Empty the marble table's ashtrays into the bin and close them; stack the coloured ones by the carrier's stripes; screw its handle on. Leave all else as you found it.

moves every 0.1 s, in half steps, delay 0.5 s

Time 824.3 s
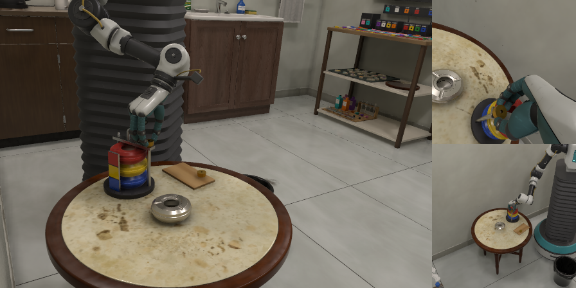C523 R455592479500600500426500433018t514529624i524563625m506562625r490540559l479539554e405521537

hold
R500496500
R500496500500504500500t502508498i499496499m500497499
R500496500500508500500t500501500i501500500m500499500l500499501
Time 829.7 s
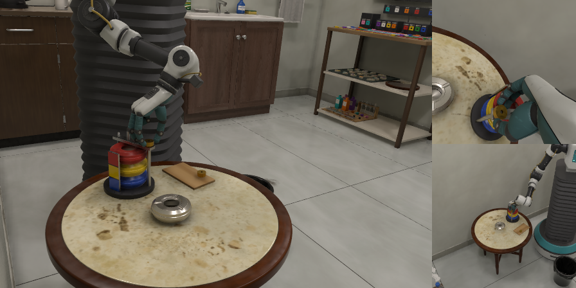C523 R456592479500600500421500438025t515526624i524566625m506567625r490542556l478542551e412522535

R500498502500474498500m500501500r500500502l500499504
Rr500500502l501499504
R502496500r500500502l501500504
Rr500500502
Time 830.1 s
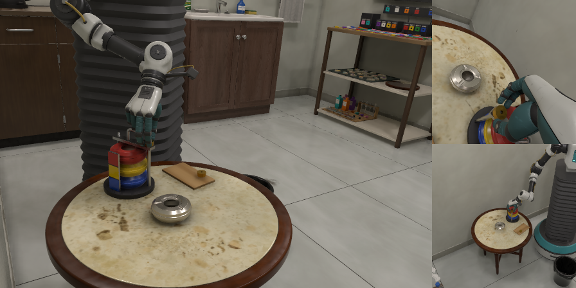C523 R456592479499600500487499401027t515526624i524568625m506567625r490540559l478540553e392518537

Rr500500502
Rt500504500i500496500m500495500r500500502
hold
Rt500504500i500496500m500495500
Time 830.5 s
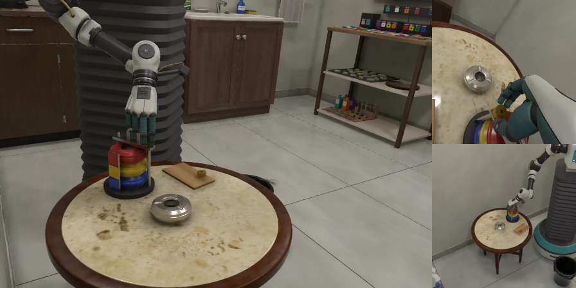C523 R455592479500600500507500400027t515526624i524568625m506568625r490540563l479539558e385513535

Rt500499500i500495500m500498500
Rt500503499i499499500m500498499
Rt501509498i499497499m500496498r500500498l500500498
Rt501514496i499496498m500494497r500500497
Rt501511497m500495498l501500497
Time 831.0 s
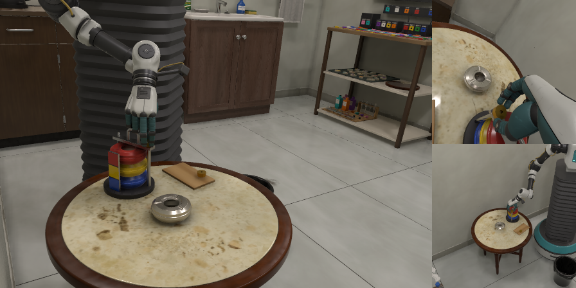C523 R455592479500600500507500400022t515528624i524565625m506565625r490540566l479539559e385513534

R502496502500506500500r500500497
R502496500500542500500m499494498r500500497l501501498
R502498500500582500500l500500498
R502498500500602500500t501511497i499496499r500500497l500500498
R502496502500606500500t502513497i499495499m500494498l500500498
R502496502500608502500t503514497m500493498r500501497l500501498
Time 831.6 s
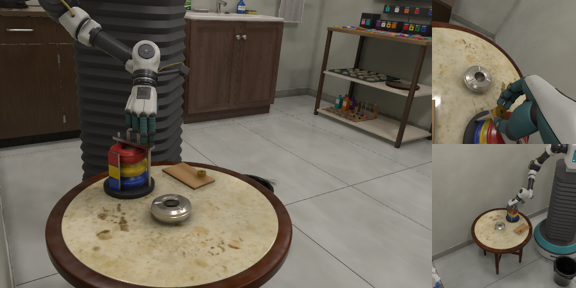C523 R455592479500600500507500400019t515529624i524563625m507564625r490540563l479539557e385513534

R500496502500608502500t505515496i499494498l500501498
R500496502500606502500m500492497l500501498
R500496502500600500500t508514496r499501499
R502496500500564500500
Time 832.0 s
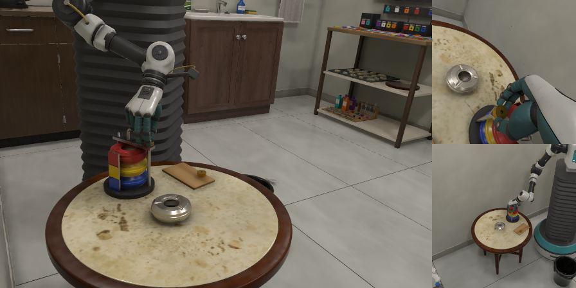C523 R456592479501600500461500408019t513529624i524563625m506563625r490540560l479540555e396519537

R502496498500526500500
Rt511513497r500501499l500501499
R500496498500500500500
Rt513513496i498493498r500501499
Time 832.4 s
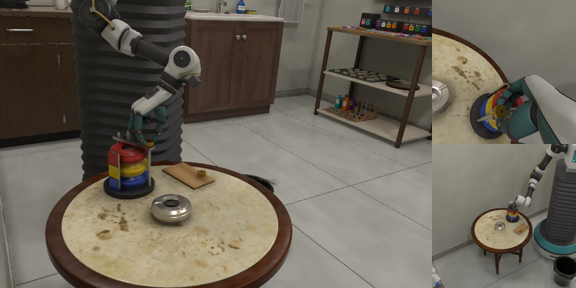C523 R455592479500600500408500460017t510531623i524563625m506563625r491541557l479541552e415521534

hold
R502496498500502500500t507507498i499497499m500496498
R502496498500506500500t499500500i501500500m500500501
R502496498498492498500t499498500i500502500m500502500
